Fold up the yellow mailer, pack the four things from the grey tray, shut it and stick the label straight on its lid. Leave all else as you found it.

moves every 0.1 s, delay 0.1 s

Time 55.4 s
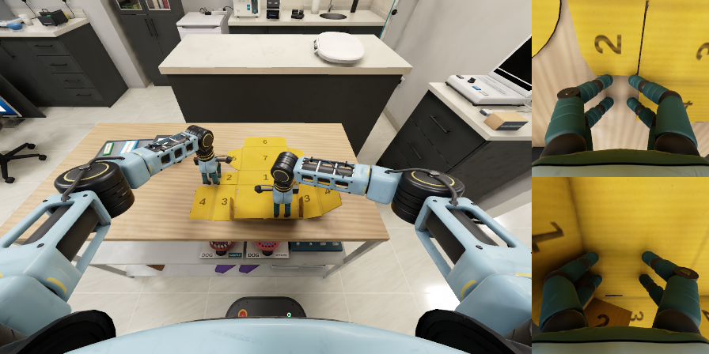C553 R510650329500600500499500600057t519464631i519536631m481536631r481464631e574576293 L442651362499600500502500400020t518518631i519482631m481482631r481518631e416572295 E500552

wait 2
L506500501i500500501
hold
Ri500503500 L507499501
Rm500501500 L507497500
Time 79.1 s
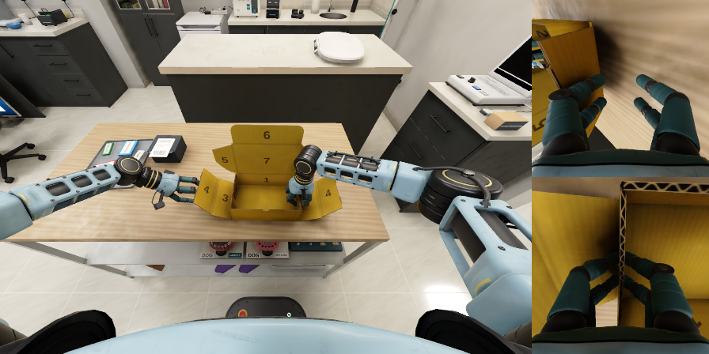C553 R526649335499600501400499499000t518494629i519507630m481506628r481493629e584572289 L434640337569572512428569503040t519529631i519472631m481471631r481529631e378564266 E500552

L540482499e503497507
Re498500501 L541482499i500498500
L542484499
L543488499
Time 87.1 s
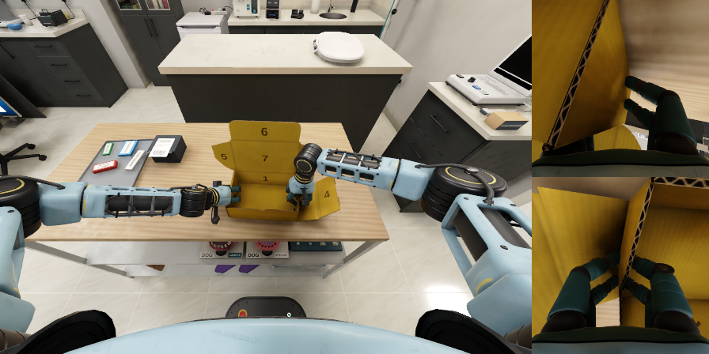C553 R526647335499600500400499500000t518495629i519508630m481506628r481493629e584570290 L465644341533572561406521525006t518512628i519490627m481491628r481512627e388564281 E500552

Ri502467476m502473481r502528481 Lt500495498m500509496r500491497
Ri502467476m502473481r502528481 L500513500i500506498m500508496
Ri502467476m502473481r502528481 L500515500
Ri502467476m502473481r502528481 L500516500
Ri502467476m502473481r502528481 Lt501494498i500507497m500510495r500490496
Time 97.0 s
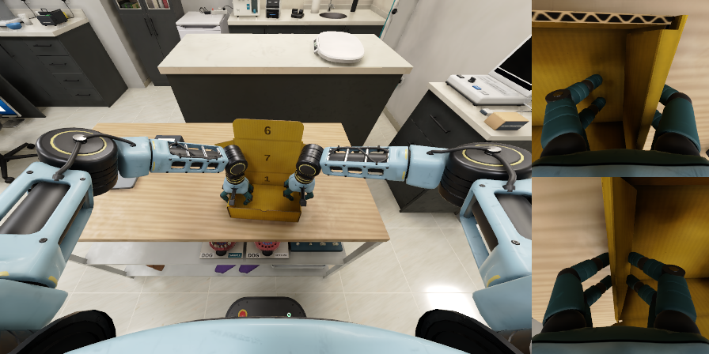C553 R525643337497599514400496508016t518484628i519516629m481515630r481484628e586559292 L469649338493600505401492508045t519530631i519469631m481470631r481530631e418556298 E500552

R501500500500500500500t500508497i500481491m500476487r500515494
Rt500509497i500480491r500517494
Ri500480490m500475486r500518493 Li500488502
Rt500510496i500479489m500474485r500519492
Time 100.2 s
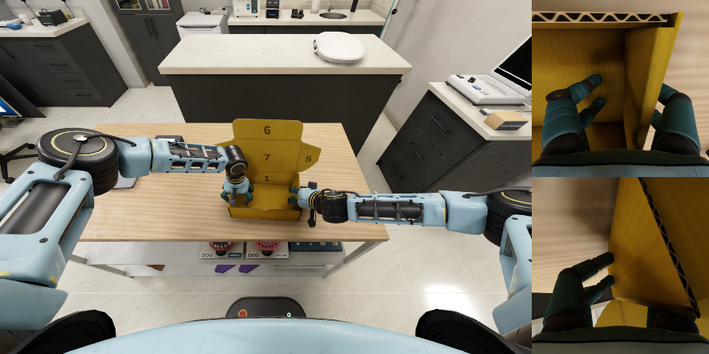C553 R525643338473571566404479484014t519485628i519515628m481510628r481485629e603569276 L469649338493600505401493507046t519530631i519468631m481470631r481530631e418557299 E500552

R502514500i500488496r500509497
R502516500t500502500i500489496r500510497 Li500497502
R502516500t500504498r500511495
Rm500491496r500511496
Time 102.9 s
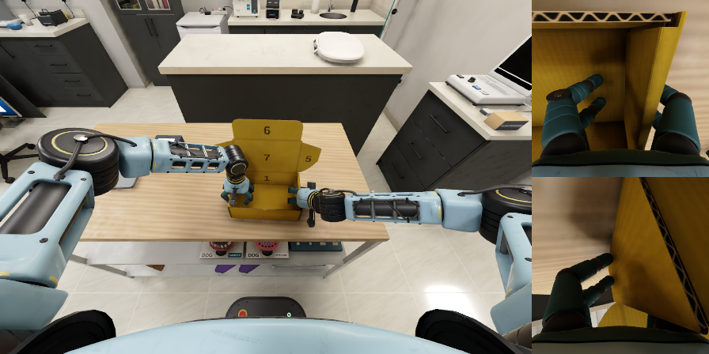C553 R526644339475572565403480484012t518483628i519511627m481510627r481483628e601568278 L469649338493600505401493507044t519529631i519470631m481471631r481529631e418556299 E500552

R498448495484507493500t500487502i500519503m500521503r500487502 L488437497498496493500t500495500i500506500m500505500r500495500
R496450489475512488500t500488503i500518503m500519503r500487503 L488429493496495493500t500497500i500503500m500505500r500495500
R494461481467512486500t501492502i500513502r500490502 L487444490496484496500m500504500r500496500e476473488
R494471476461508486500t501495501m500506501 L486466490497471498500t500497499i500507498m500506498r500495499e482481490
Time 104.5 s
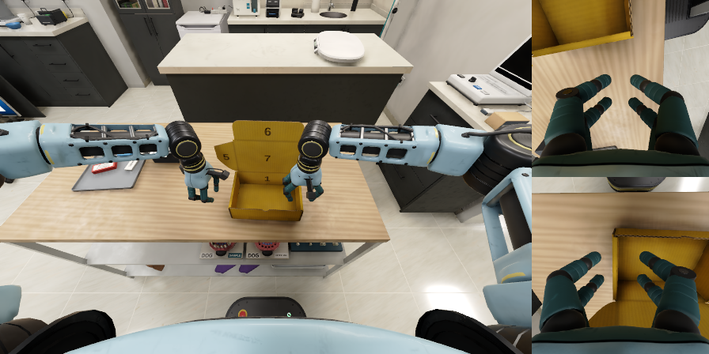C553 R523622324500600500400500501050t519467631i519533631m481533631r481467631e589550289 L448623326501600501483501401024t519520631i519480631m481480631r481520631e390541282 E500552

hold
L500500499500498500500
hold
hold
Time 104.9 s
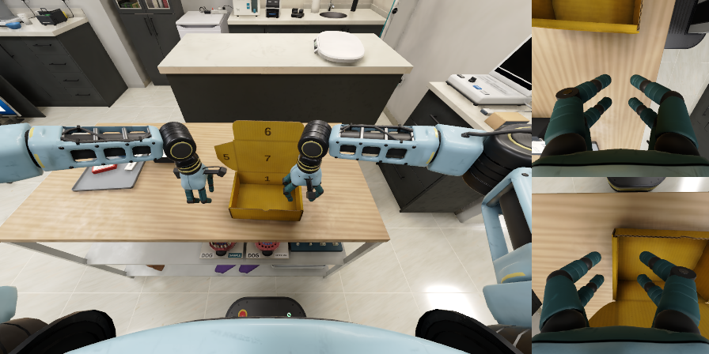C553 R523622324500600500400500501050t519467631i519533631m481533631r481467631e589550290 L446622324500600501499501400024t519520631i519480631m481480631r481520631e389541281 E500552

hold
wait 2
R502500498 L500500499
L500500498
hold
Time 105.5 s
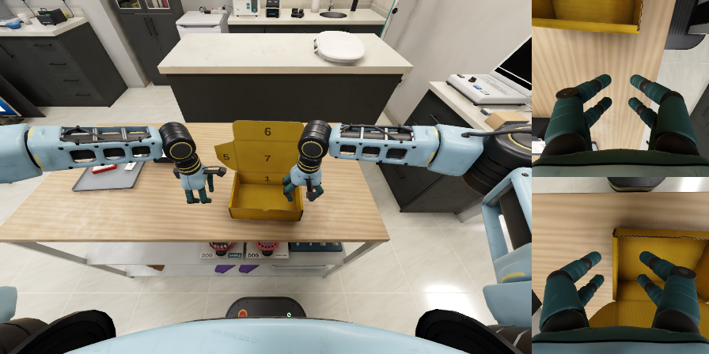C553 R524622324500600500400500501050t519467631i519533631m481533631r481467631e590550289 L446622324500600501500501400024t519520631i519480631m481480631r481520631e389541281 E500552

R501500498
hold
hold
hold
B500502500
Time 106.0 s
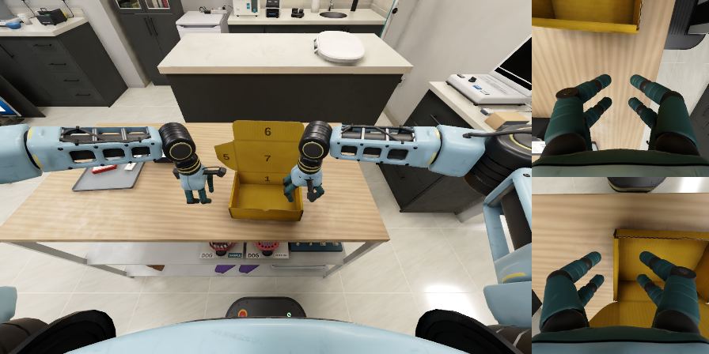C553 R524622324500600500400500501050t519467631i519533631m481533631r481467631e590550289 L446622324500600501500501400024t519520631i519480631m481480631r481520631e388541280 E500552

B501508500
B503519500
B504531500
B506541500
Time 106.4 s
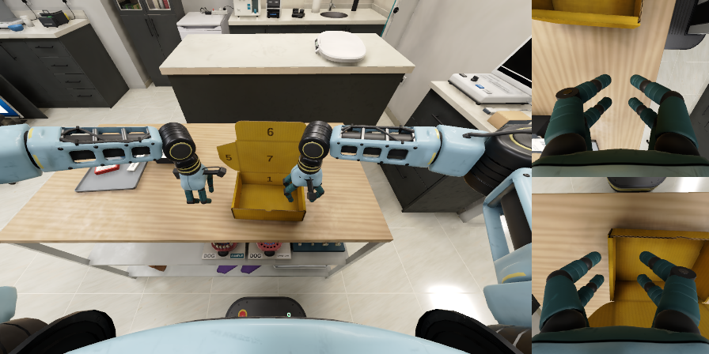C553 R523622324499600500400499501050t519467631i519533631m481533631r481467631e589550289 L445622324500600501500501400024t519520631i519480631m481480631r481520631e388541281 E500552

B507550500
B508557500
B508562500
B509563500
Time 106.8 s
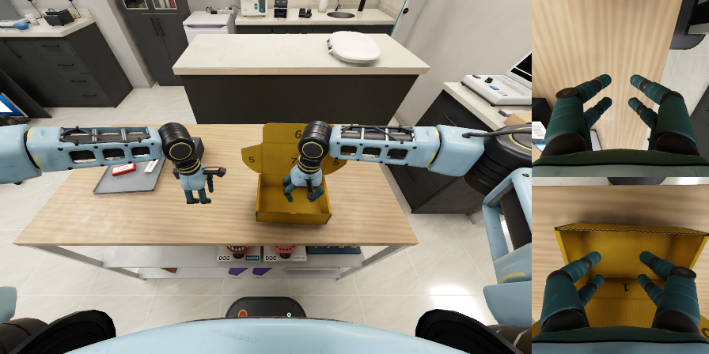C553 R524622324500600500400500501050t519467631i519533631m481533631r481467631e593550289 L446622324500600501500501400024t519520631i519480631m481480631r481520631e391541280 E500552

B509563500
B508562500
B508558501
B507551501
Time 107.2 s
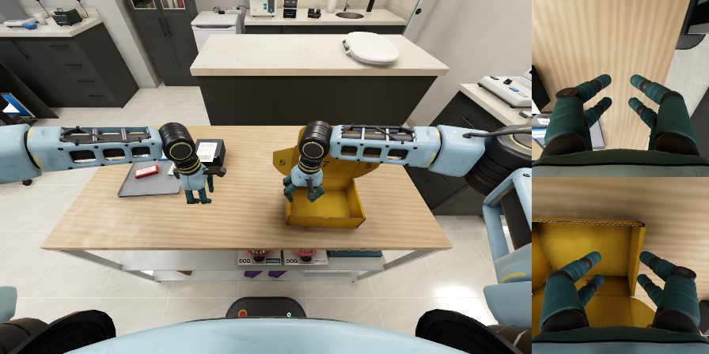C553 R524622324500600499400500501050t519467631i519533631m481533631r481467631e593550289 L446623324500600501500501400024t519520631i519480631m481480631r481520631e392541280 E500552

B506542500
B504533500
B503522500
B501511500
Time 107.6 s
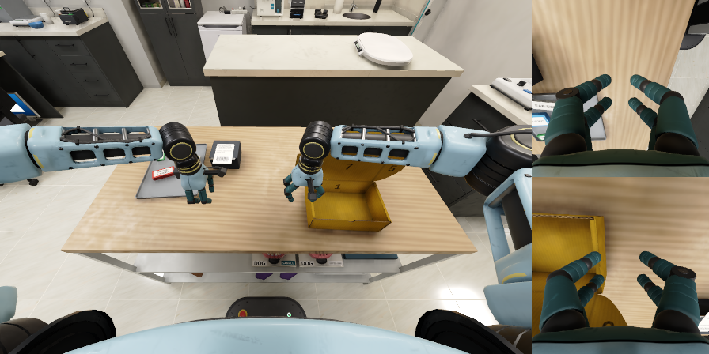C553 R525622324500600500400500501050t519467631i519533631m481533631r481467631e593550289 L447623324501600501500501400024t519520631i519480631m481480631r481520631e391541280 E500552

hold
hold
hold
hold
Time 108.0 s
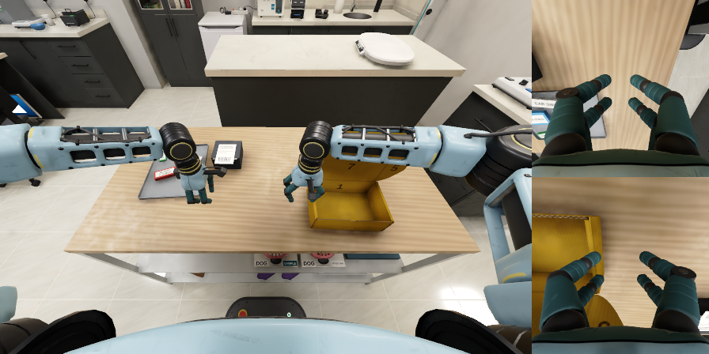C553 R524622324500600500400500501050t519467631i519533631m481533631r481467631e590550289 L446622324500600501500501400024t519520631i519480631m481480631r481520631e388541281 E500552

hold
L474504508503499500500
L450508516505498500500
L429512523507496500500
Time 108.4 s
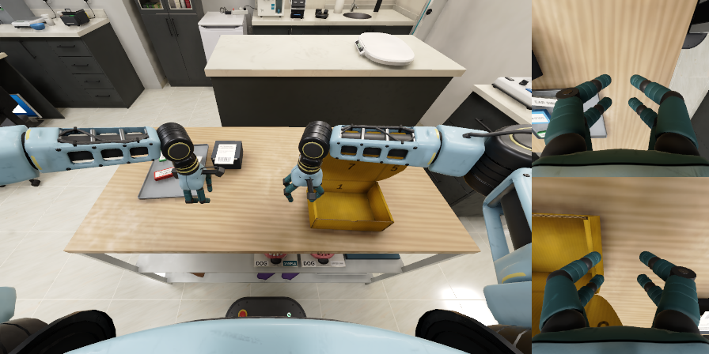C553 R524622324500600500400500501050t519467631i519533631m481533631r481467631e590550289 L443623326500600502500502400024t519520631i519480631m481480631r481520631e388541280 E500552

L421514524508496501500e475510469
L420518525508496501500e480510473
L423523524508496501500e486510480
L433537522e494517493
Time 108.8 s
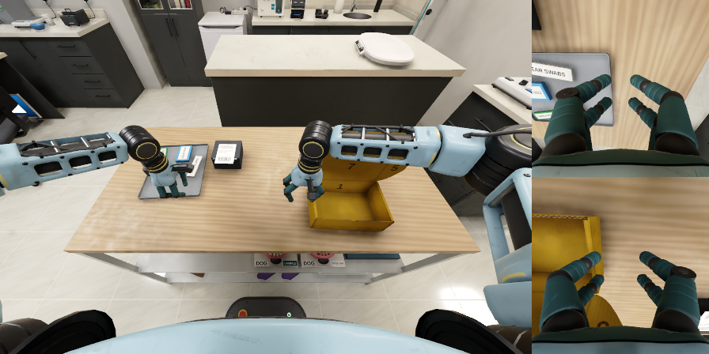C553 R524622324500600500400500501050t519467631i519533631m481533631r481467631e590550289 L418628334501599510505510401024t519520631i519480631m481480631r481520631e379545270 E500552

Re500500501 L445548518e501523502
L464541511
L482525505
hold
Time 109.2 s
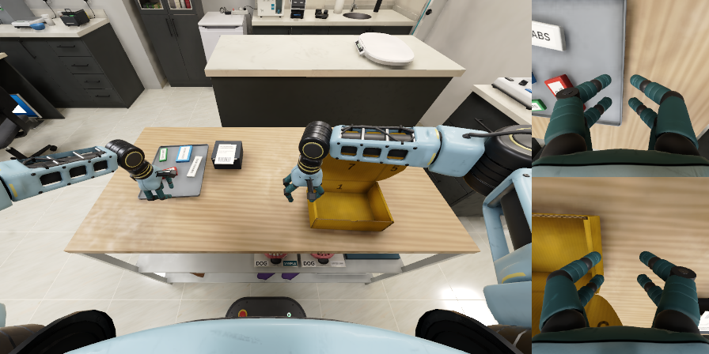C553 R524622324500600500400500501050t519467631i519533631m481533631r481467631e590550289 L401642340500599513506513401024t519520631i519480631m481480631r481520631e378551268 E500552

L500501499
L501499498501500501500
hold
hold
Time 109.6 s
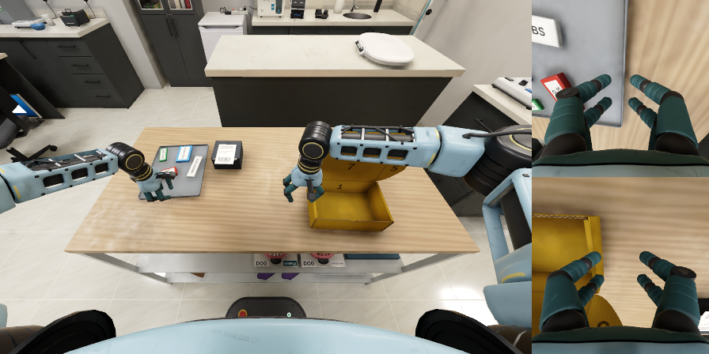C553 R524622324500600500400500501050t519467631i519533631m481533631r481467631e590550289 L400643340499599514506514401024t519520631i519480631m481480631r481520631e378552269 E500552

hold
L501507499t500498500i500504499m500504499r500497500
L501515498t500493498i500511496m500511496r500490497
L501520498500501500500t500498499i500505498m500505498r500496499
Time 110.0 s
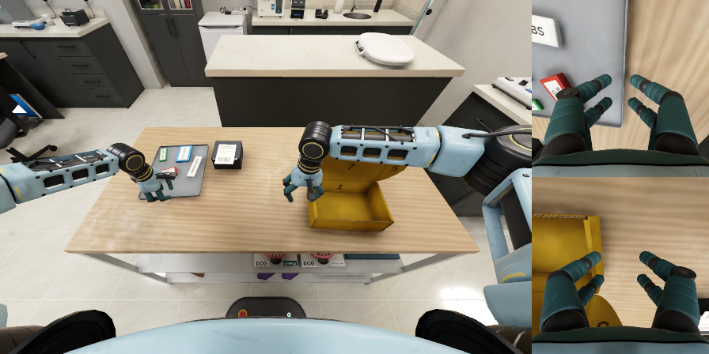C553 R524622324500600500400500501050t519467631i519533631m481533631r481467631e590550289 L400644340499599514506514401021t519519631i519482631m481481631r481519631e378552269 E500552

L501519498t500493498i500510497m500511497r500490497
L501512498t500498501i500500502m500500502r500499502
Li500500502m500500502
L501501499t500499501i500500502m500500502r500500502
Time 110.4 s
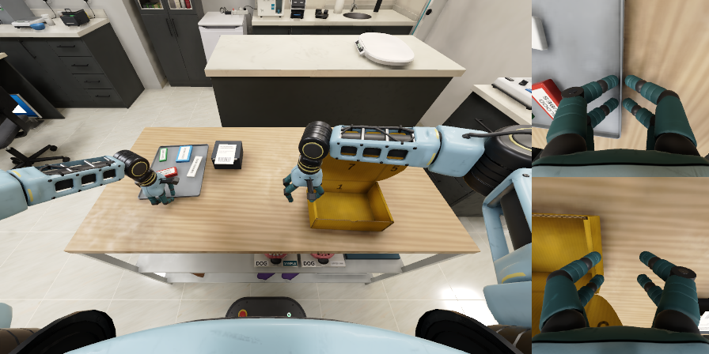C553 R524622324500600500400500501050t519467631i519533631m481533631r481467631e590550289 L400650340499599514505514401008t519514630i519489629m481489629r481512630e379555270 E500552

Lt500497501i500502501m500502501r500497501
Lt500496500i500504500m500504500r500495500
Lt500496500i500504500m500504500r500495500
Lt500495500i500504500m500504500r500495500
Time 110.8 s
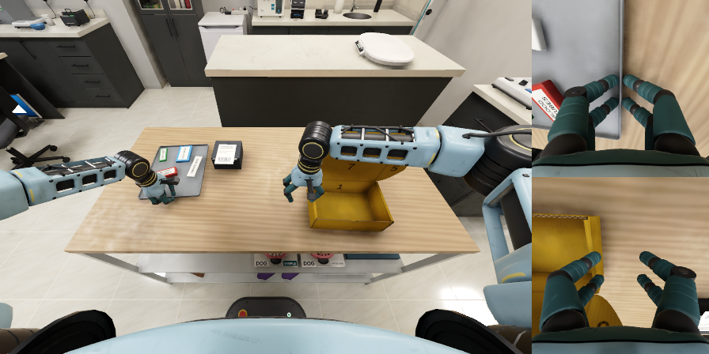C553 R524622324500600500400500501050t519467631i519533631m481533631r481467631e590550289 L400650340499599514505514401004t519511631i519491631m481490631r481510631e380555271 E500552

Li500504500m500504500r500500499
Lt500499500i500501500m500501500r500497499
Lt500493496i500512494m500512494r500486493
Lt500486492i500522487m500521487r500476487
L501499497t500483490i500527483m500527483r500472483
L501498488m500525484
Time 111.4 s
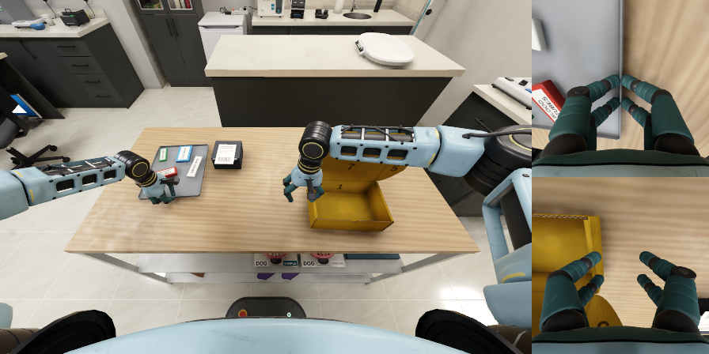C553 R524623324500600500400500501050t519467631i519533631m481533631r481467631e590550289 L400650340499599514505514401000t519507630i519493630m481493630r481507631e380555271 E500552

L501497476m500525484
L502497462
L502497453
L502498448500499500500
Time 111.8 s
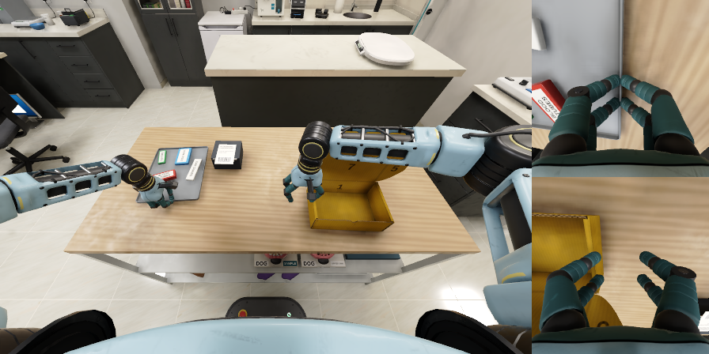C553 R524623324500600499400500501050t519467631i519533631m481533631r481467631e590550289 L400650334499599514505514401000t519507630i519494630m481493630r481507631e377554265 E500552

L502498447
L502499447
L502499448
L502499453
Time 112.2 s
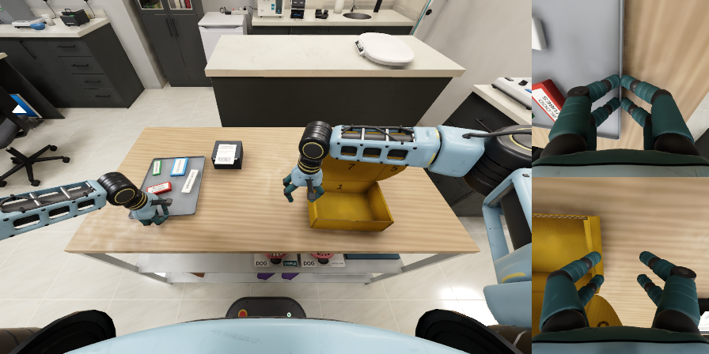C553 R524622324500600500400500501050t519467631i519533631m481533631r481467631e590550289 L400650318499599514506514401000t519507630i519494630m481493630r481507631e371554252 E500552

L502498459
L502498473
Lt500489495i500520489m500520489r500480489
L501499495t500496498i500507497m500507497r500493497
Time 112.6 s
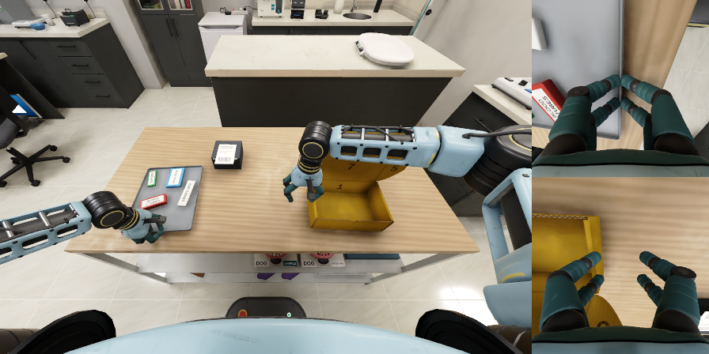C553 R524622324500600500400500501050t519467631i519533631m481533631r481467631e590550290 L401650304499599514506514401000t519507630i519494630m481493630r481507631e368555240 E500552

Lt500501500i500499500m500499500r500501500
Lt500503500i500497500m500497500r500503500
Lt500505500i500495500m500495500r500505500
L501498499t500507501i500492500m500493500r500508500
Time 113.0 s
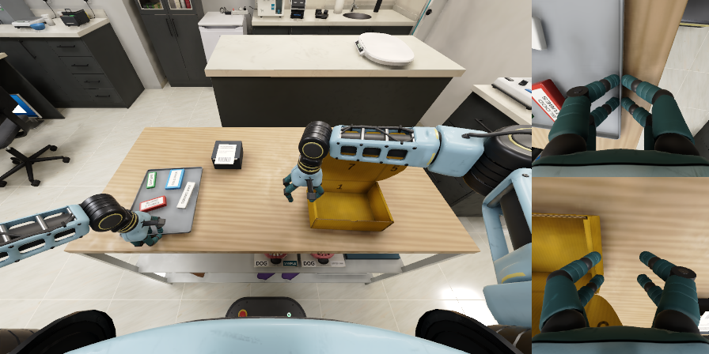C553 R524623324500600499400500501050t519467631i519533631m481533631r481467631e590550289 L401650303499599514506514401002t519509630i519491631m481491631r481509631e368555239 E500552

Li500494500r500506500
hold
L501498499
L501488499
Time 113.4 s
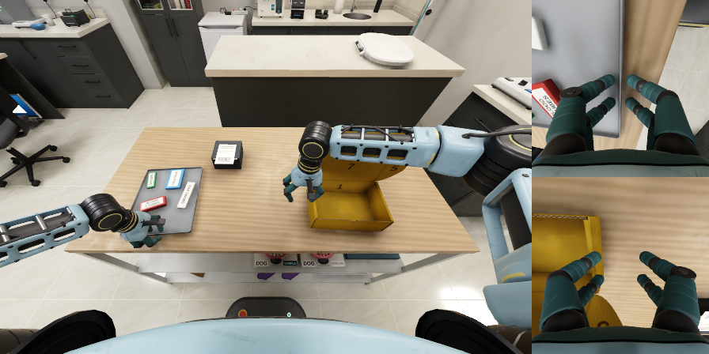C553 R524623324500600500400500501050t519467631i519533631m481533631r481467631e590550290 L401650303499599514506514401014t519515631i519485631m481485631r481515631e368555239 E500552

L501474499t500506500i500494500m500494500r500506500
L503454500t500517500i500483500m500483500r500517500
L508442501500503500500t500516500
L524447507499515501500i500488500m500488500
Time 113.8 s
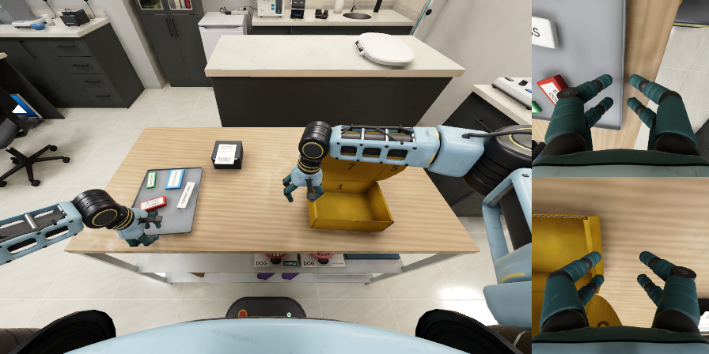C553 R524623324500600500400500501050t519467631i519533631m481533631r481467631e590550289 L401643303499599514507514401027t519522631i519479631m481479631r481521631e368554235 E500552

L541462513498529502500
L557478519497541503500
L566487521496546503500
L570491522496548503500
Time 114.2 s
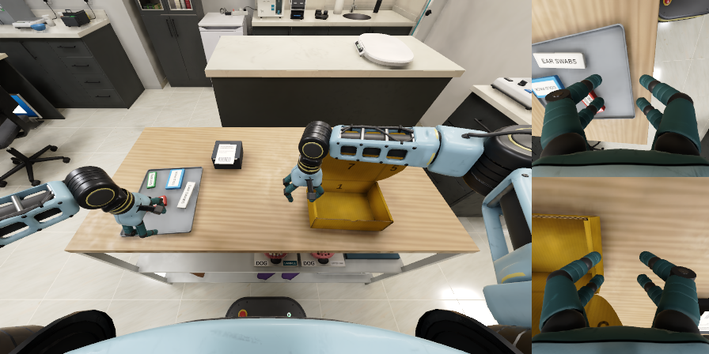C553 R524622324500600500400500501050t519467631i519533631m481533631r481467631e590550290 L411629307501599513481513403049t519533631i519468631m481468631r481532631e368553240 E500552

L571492521497548503500
L570492521497548503500
Re500500501 L570492521497548502500e541487570
L570492522497548502500e548486567
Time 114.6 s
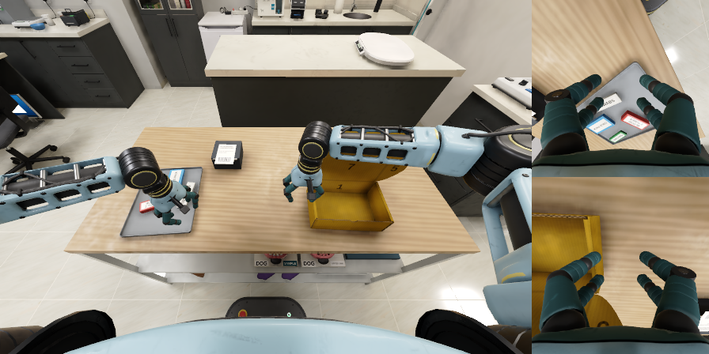C553 R524623324500600500400500501050t519467631i519533631m481533631r481467631e590550289 L434626314502600507433507426049t519533631i519467631m481467631r481533631e375551263 E500552

L570492522497548502500e553487561
L570493522497548502500e557494554
L567493520497546502500e560496547
L549494514498533501500e544500531
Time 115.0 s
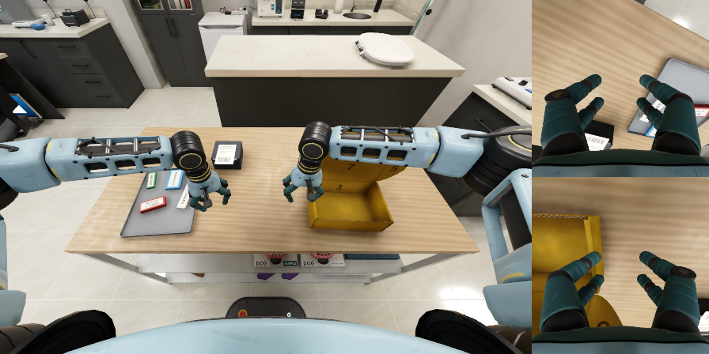C553 R524623324500600500400500501050t519467631i519533631m481533631r481467631e590550289 L456624321501600502404502472049t519533631i519467631m481467631r481533631e391548284 E500552

hold
hold
hold
L499500499501500500500
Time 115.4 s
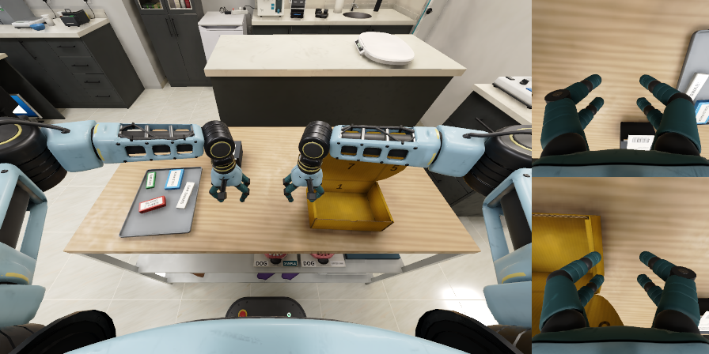C553 R524622324500600500400500501050t519467631i519533631m481533631r481467631e589550289 L469622324500600499400500501049t519533631i519467631m481467631r481533631e402547292 E500552

hold
hold
L477501512t500512500i500488500m500488500r500512500
L452502524500499500500t500513500i500487500m500487500r500513500
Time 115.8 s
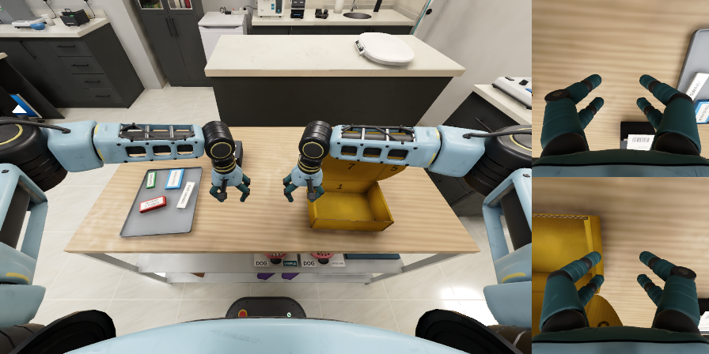C553 R524622324500600500400500501050t519467631i519533631m481533631r481467631e590550289 L469622325500600500400500501049t519533631i519467631m481467631r481533631e403547292 E500552

L432503534500498500500
L425504537500497500500i500494500e474502481
L424505538501497500500e479502484
L425504538501497501500
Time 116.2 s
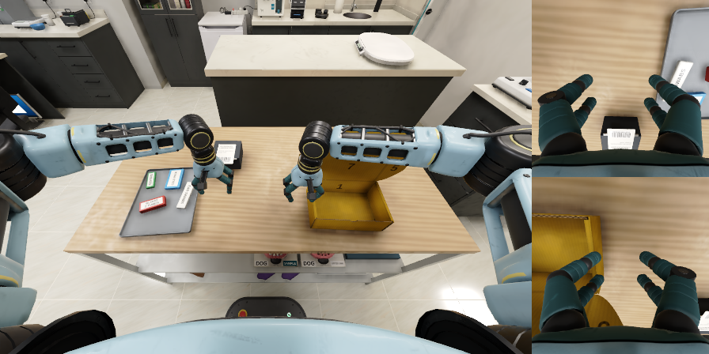C553 R524622324500600500400500501050t519467631i519533631m481533631r481467631e590550289 L452623334501600499400501499074t519545631i519455631m481455631r481545631e395548287 E500552

L426504538501497501500m500499500r500501500
L426505538501497501500
L426510537501497501500
L429517536501497501500
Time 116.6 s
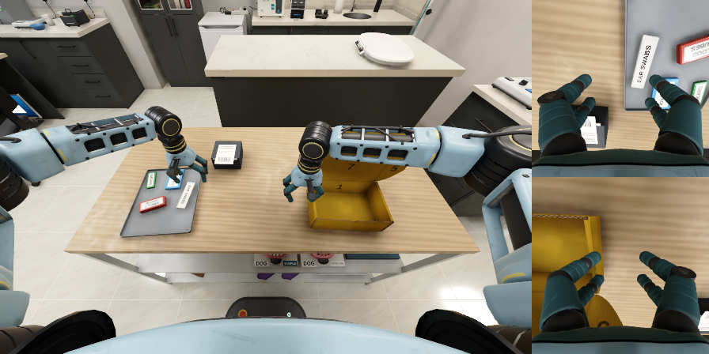C553 R524623324500600500400500501050t519467631i519533631m481533631r481467631e590550289 L427625347501600500400501496075t519546631i519454631m481455631r481546631e390550283 E500552

L437533532501497501500
L448546526
L466539516
L483523507
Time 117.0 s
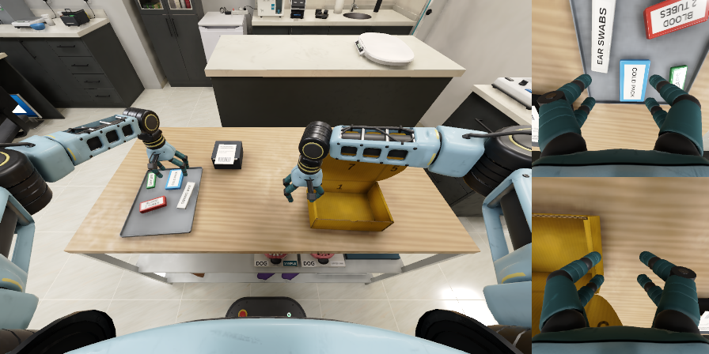C553 R524622324500600500400500501050t519467631i519533631m481533631r481467631e590550289 L406634359501600499400501493075t519546631i519454631m481454631r481546631e395557286 E500552

L495508502
hold
hold
hold
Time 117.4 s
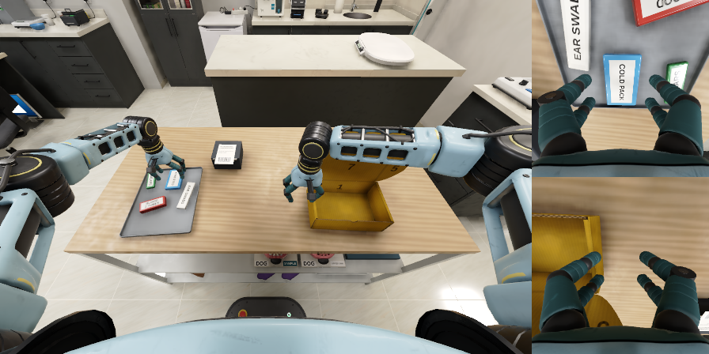C553 R524622324500600500400500501050t519467631i519533631m481533631r481467631e590550289 L401640361500600500400500493075t519546631i519454631m481454631r481546631e397561288 E500552

L500508502t500498500i500503500m500504500r500496500
L498516503t500493500i500511500m500511500r500489500
L498520503t500497500i500504500m500505500r500495500
L498519502500499501500t500501500i500499500m500498500r500502500
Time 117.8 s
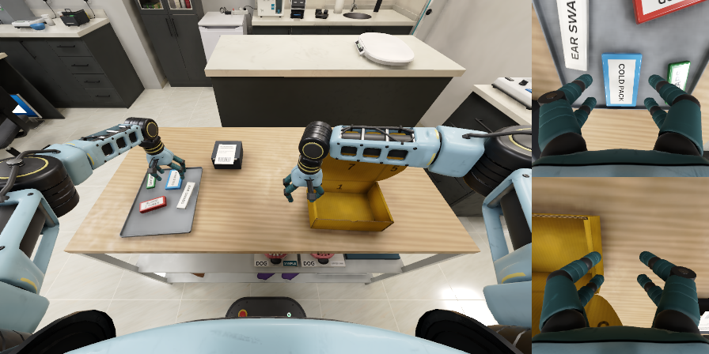C553 R524623324500600500400500501050t519467631i519533631m481533631r481467631e590550289 L401642362500600500400500493070t519543631i519457631m481458631r481542631e399562289 E500552

L500516500
L500514499t500495500i500504500m500505500r500495500
L501509498t500495500i500504500m500504500r500495500
L501505498m500504500
